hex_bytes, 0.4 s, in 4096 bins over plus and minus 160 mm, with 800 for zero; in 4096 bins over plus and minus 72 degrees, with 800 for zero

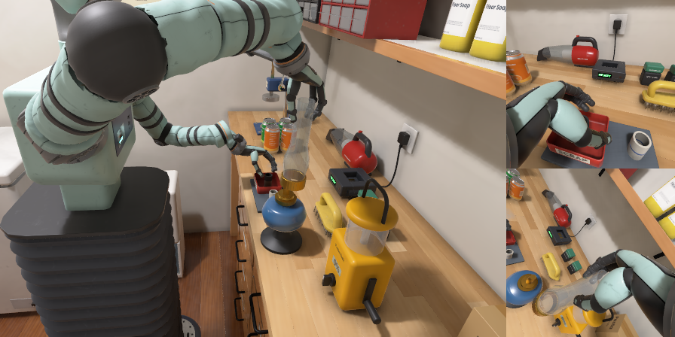R 110 218 628, -1 100 1, 85 0 52, 29, tips 12 18 104, 20 58 105, 4 60 105. L 72 533 954, 49 71 -51, -72 0 -69, 49, tips 13 -9 105, 18 -70 105, 3 -70 105. Base. Camera 622, 2 48 88, 100 -4 0

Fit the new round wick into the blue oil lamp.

7FD7FE800800800800D378008008008008008008008008008A298998B7987F986C60E800800800800800800800800800800800800
